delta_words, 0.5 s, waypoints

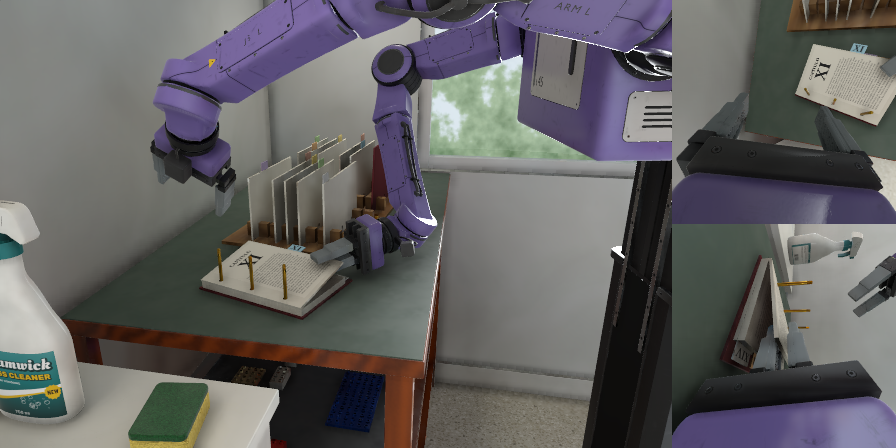R -33 390 891, -85 17 -49, -9 -98 -17, 15. L -223 228 810, -21 76 62, 87 44 -24, 94. Base. Camera 436, 0 34 94, 100 1 0

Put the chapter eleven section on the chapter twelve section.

R right 36 up 16 away 28 tipaway 1 cw 2 tipright 2 close 1 L right 0 B500500500
